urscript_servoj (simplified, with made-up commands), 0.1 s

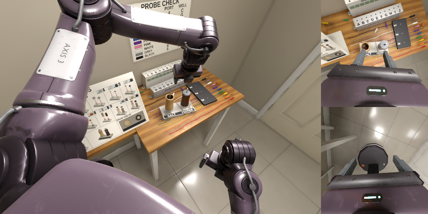R joints -3 2 -29 117 0 -114 29, 371 -56 90, 0 0 -100, 0 -100 0, 110. L joints 117 29 -121 88 -76 -3 7, 611 242 266, 35 30 -89, 66 -76 0, 53. Torso joints 791. Base. Head 33 49. Camera 121 44 679, 54 36 -76, 55 -84 0
right: servoj([-0.0442, 0.0262, -0.5142, 2.0435, 0.0006, -1.9915, 0.5142])
right: rq_move(0)
left: servoj([2.0500, 0.5062, -2.1202, 1.5381, -1.3341, -0.0536, 0.1135])
left: rq_move(132)
set_torso([0.791])
set_base([0.000, 0.000, 0.0000])
set_head([0.5788, 0.8583])

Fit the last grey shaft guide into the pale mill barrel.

right: servoj([-0.0436, 0.0264, -0.5140, 2.0420, 0.0004, -1.9903, 0.5141])
left: servoj([2.2182, 0.5442, -2.2138, 1.6559, -1.3260, 0.0508, 0.1292])
set_base([0.000, 0.000, 0.0002])
